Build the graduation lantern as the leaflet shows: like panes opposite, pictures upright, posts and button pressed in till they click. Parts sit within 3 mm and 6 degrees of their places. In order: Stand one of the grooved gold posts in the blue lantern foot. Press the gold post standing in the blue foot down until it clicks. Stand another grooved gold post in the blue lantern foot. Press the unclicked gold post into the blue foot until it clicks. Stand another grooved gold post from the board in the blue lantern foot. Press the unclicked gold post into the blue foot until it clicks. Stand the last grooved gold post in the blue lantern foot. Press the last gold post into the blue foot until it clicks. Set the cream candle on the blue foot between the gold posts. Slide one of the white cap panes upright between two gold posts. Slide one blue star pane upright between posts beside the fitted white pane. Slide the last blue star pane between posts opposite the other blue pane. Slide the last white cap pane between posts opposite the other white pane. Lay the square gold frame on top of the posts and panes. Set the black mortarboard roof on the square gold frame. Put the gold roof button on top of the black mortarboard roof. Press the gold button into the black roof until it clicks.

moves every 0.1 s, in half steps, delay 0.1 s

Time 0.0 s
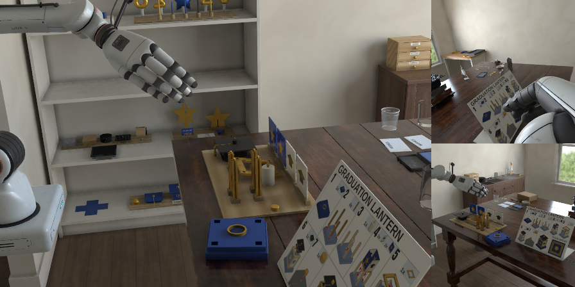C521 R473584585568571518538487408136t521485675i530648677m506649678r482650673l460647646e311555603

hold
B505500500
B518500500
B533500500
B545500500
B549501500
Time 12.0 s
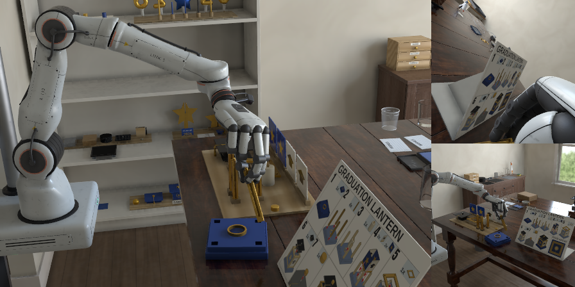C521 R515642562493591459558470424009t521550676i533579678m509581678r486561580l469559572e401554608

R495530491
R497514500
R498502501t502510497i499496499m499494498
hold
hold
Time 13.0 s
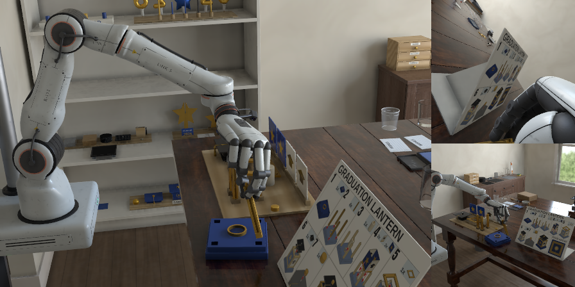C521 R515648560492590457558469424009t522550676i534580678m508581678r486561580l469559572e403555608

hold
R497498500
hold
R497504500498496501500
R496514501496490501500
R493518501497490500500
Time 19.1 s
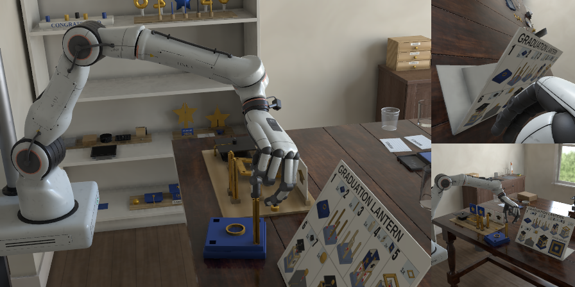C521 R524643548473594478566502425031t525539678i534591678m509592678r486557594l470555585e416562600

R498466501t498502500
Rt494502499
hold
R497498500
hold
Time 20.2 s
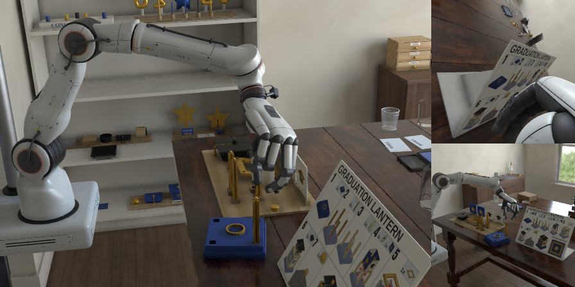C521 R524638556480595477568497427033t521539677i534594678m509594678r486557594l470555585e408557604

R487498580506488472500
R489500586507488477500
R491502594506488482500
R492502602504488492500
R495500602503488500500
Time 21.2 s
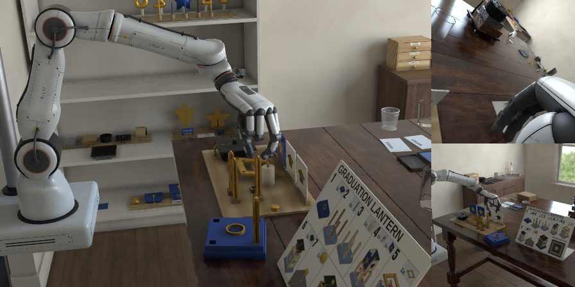C521 R523639607498597477580488441034t521539677i534594678m509594678r486557594l470555585e399554615

R500506574489500527500
R499510565491500520500
R500518554494498515500
R498522532
R498522510
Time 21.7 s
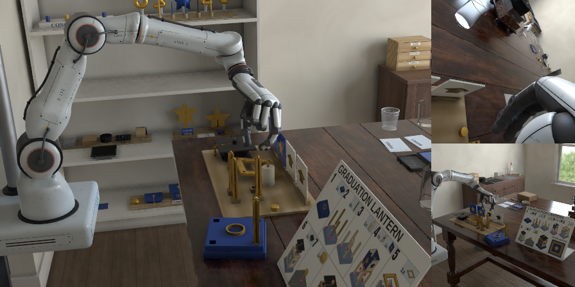C521 R523642625480593468582498443034t521539677i534594678m509594678r486557594l470555585e411561624

R497514500
hold
R500498497500500500500
hold
R497500497
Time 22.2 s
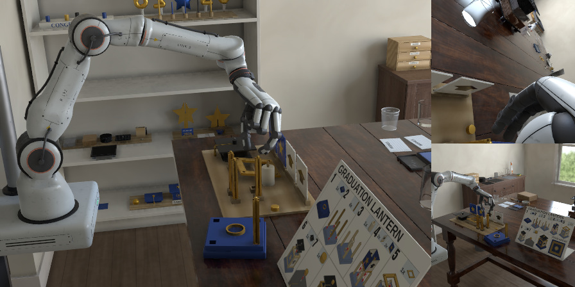C521 R523645626480593469582498443034t521539677i534594678m509594678r486557594l470555585e412561624

R497510497
R497524497
R499538496
R499546496t500503500i499497500m500497500
R497542497t500504499i499497499m500497499
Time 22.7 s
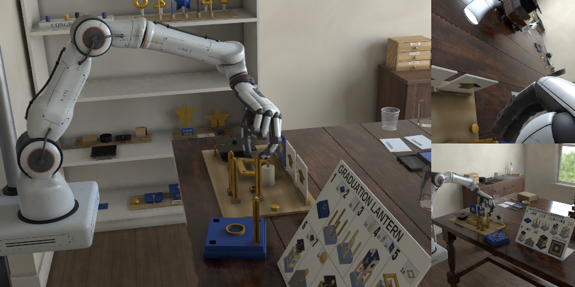C521 R523651626480593469582498443034t521539677i534594678m509594678r486557594l470555585e414562624

R499530498500500500500t500502500
R499512498t500504499i500497499m500498499l501500500
Rt501508498i500496499m500496498r500501496l501501497
Rt501513497i499493499m499494498r500500496l501501496
Rt500500501i500499501m500498501r500500501l500500501
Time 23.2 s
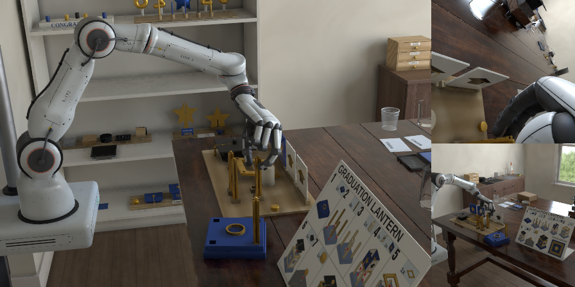C521 R523657626480593469582499443021t522547675i533588677m509589676r486558592l470556583e415563625

Rt499497502i501499501m500499502
Rt499491502i501498501m500498502
Ri500496500m500496500
Ri500495500m500495500
Ri500495500m500495500
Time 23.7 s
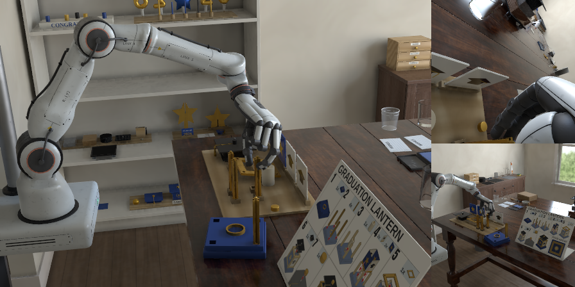C521 R523657626480593469582499443021t521542676i534584678m509585678r486557594l470555585e415563625

Ri500495500m500495500
Ri500495500m500495500
Ri500495500m500495500
Ri500495500m500495500
Rt500504499i499499499m500499499
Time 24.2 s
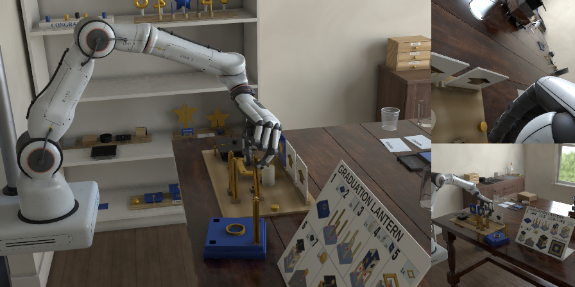C521 R523657626480593469582498443014t521541676i534576678m509577678r486557594l470555585e415563625

Rt501510498i499497498m500498498r500500497l500501497
Rt501516497i499496498m500496497r500500496l501501496
Rt501515497i499494498m499494497r500500496
R499496498i498492498m499492497r500500496l501501496
R499486498t501513497i498491497m499491497r500500496
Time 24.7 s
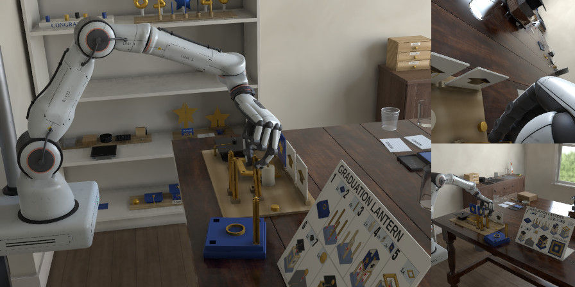C521 R523657626480593469582498443010t521546676i534576678m509577677r486557590l470556581e415563625

R497474500r500500496l501501497
R496466498t501514496r500501496l500501497
R499470498
R500480497r499501496l500501497
hold
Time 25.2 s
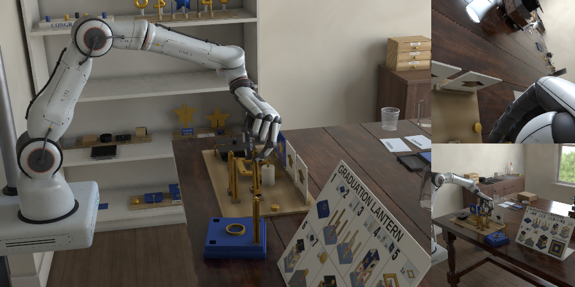C521 R523651626480593469582498443009t521545676i534575678m509576678r486558584l470558576e413562624

Rm500493496r499501497l500501497
hold
R496496498r500502498
R494490492502500499500
R489482483502502496500
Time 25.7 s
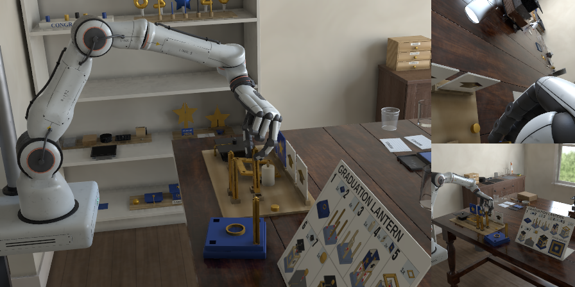C521 R522650625480593469582498443009t521545676i534575678m509576678r486560580l469559573e413561624

R480480465504502486500
R470482453510500477500
R466486448513500472500
R465490446515500470500
R463494445515500470500
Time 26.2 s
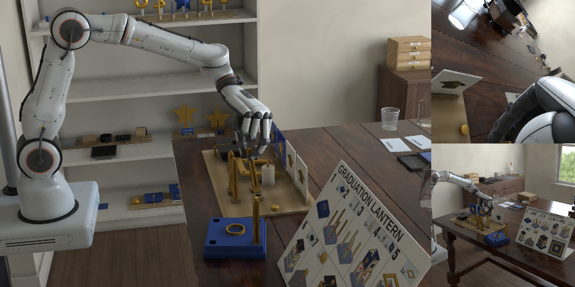C521 R517646615497597476580488442009t521545676i534575678m509576678r486560580l469559573e394552614

R462494440513502469500
R455492431508506475500
R450492419503510485500
R450492412499514493500
R449492410495516497500
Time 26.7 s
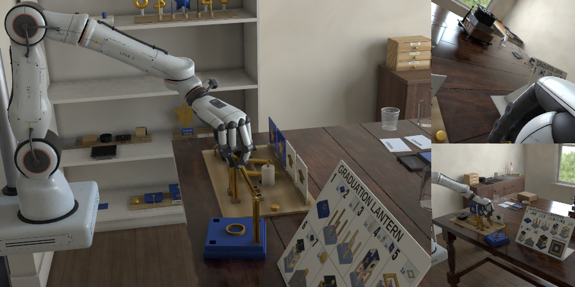C521 R506645597518597484574476437009t521545676i534575678m509576678r486560580l469559573e373549607

R450492412491518502500
R455492418486520508500
R465494431483520517500
R472496443478518523500
R476496450476516524500
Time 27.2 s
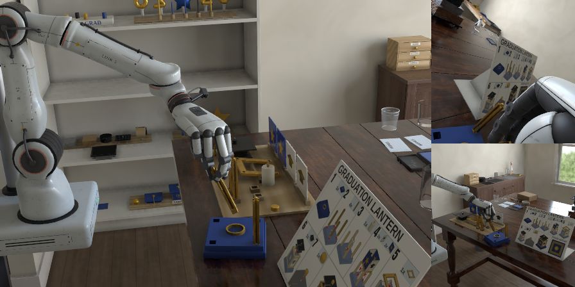C521 R493644575509596472564474428009t521545676i534575678m509576678r486560580l469559573e370549607

R476498450476516524500
R477508452481514518500
R479518458486510511500
R484524474
R494524492
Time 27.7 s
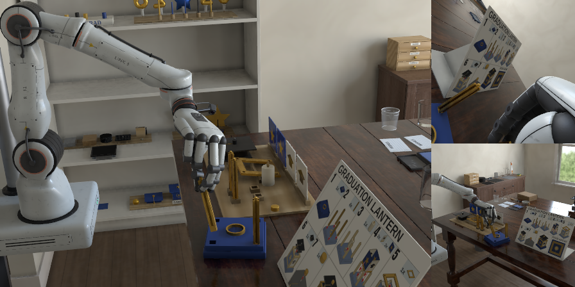C521 R486646562490590458560472425009t521545676i534575678m509576678r486560580l469559573e377549607

R498514501498500501500
hold
R500498500
hold
hold
hold
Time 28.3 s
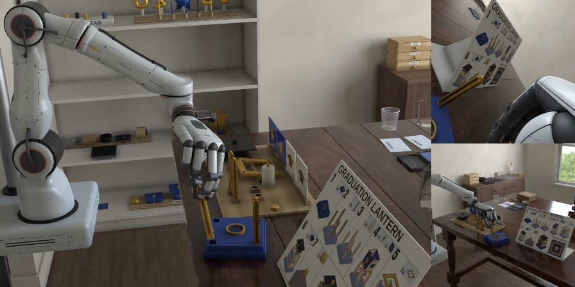C521 R486649562489590457560472425009t521545676i534575678m509576678r486560580l469559573e379550607

R500504503500502497500
R500508503501502494500t502515496i498494498r500501499
R500510503501500494500
R500508500
R497506500
R497504500
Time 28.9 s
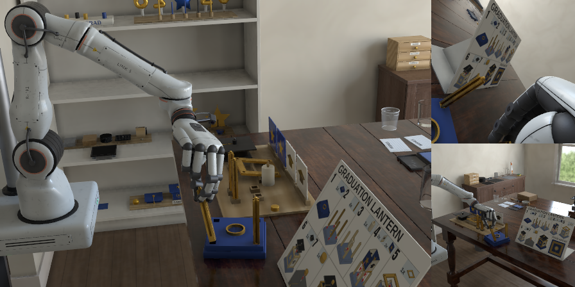C521 R486651562492590458559470425009t521545676i534575678m509576678r486561580l469559572e379550607

R495502504
R494502505
R492502506
R495502504501500502500
R505498493509500508500
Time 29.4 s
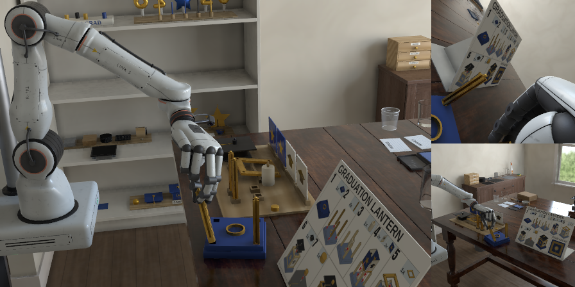C521 R485652563492590458559470425009t521545676i534575678m509576678r486561580l469559572e379550608

R517496479518502516500
R524496473523500520500
R524498473523500520500
R524498473522500518500
R523500474520500515500
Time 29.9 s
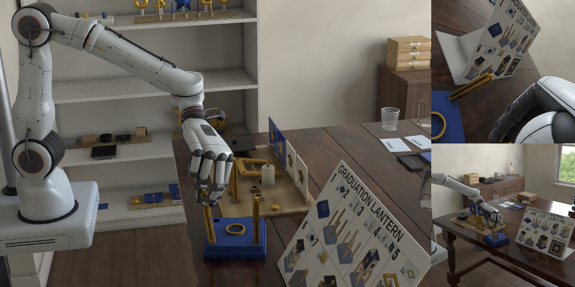C521 R490652558477594474561493421009t521545676i534575678m509576678r486561580l469559572e388551606

R513502482512498508500
R505502491
R500500497499500498500
hold
hold
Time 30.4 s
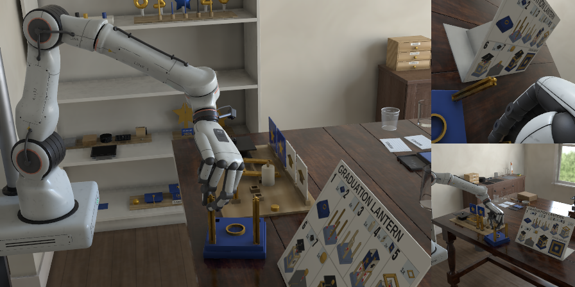C521 R492653555471594481561503421009t521545676i534575678m509576678r486561580l469559572e392552604

R497502500
R497506500t501511497i499495498m499495498
Rt500504499i500498499m500498499
Rt500499500i500501500m500501500
Rt500499500i500502500m500501500
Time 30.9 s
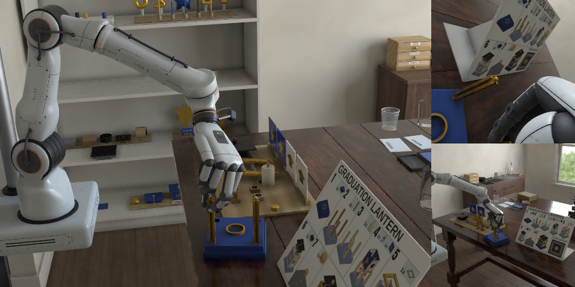C521 R492654555472594481562503421010t521545676i534575678m509577678r486561580l469559572e392552604

Rt500498500i499502500m500502500
Rt500498500i500502500m500502500
Rt500495500i500507500m500507500r500499502l500499502
Rt500494500i500515500m500514500r500496505l500499504
Rt500497500i500512500m500511500r500497509l500498504
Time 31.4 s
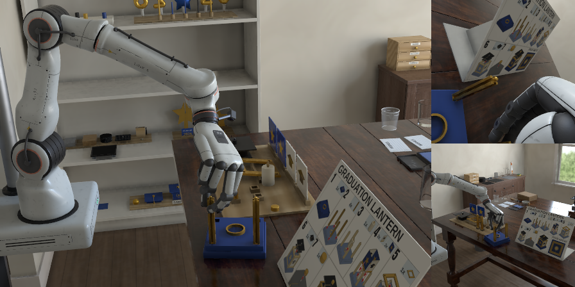C521 R492654555472594481562502421020t521540677i534581678m509582678r486560581l469559573e392552604

Rt500501500r500500506l501498508
Rt500503500r500500504
R498486501t500503500r500500503l500500504
R500470500l500500503
R500450497r500500503l501500502
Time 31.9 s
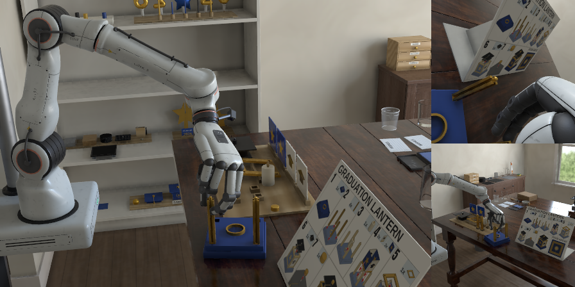C521 R492652555472594481562502421029t521541677i534591678m509591678r486558590l469557582e391551604

R502440493t500501500r500500503
R511458481r500500503l501499501
R517486471
R514510476
R504520489
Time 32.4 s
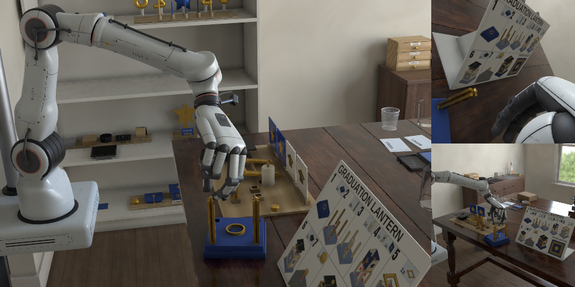C521 R495642551472594481561503421028t521542677i534591678m509591678r486557593l470555584e392552603

R499522496
R497522497
R495528497t503499501
R495532497
Rt509496502
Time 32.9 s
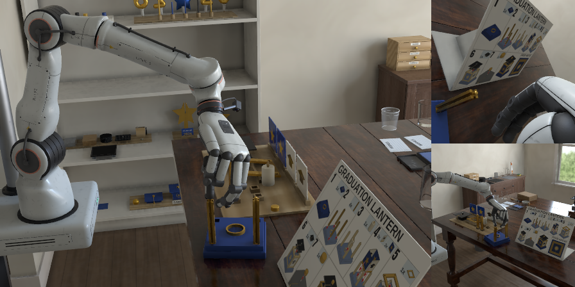C521 R496646550472594481562503421026t515544675i534591678m509591678r486557594l470555585e394552603

Rt510496502
R493514501t512495502
R495502504t514495502
R497482505t514495502
R499460508t513494502
